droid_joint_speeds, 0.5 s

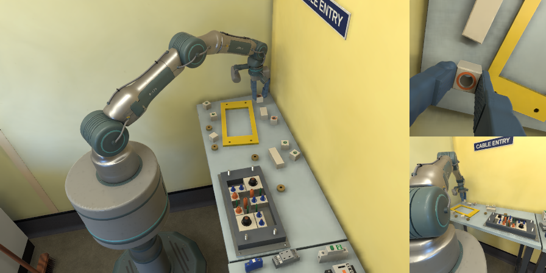R joints -13 63 54 0 62 -57, 747 169 66, 0 0 -100, -94 34 0, 29. Torso joints 234. Base. Camera 40 -889 973, 27 69 -67, 89 -45 -11

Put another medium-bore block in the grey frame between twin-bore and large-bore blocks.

[0.21, -0.47, 0.80, 0.01, -0.33, 0.37, 0.99, 0.000, 0.000, 0.000, 0.000]
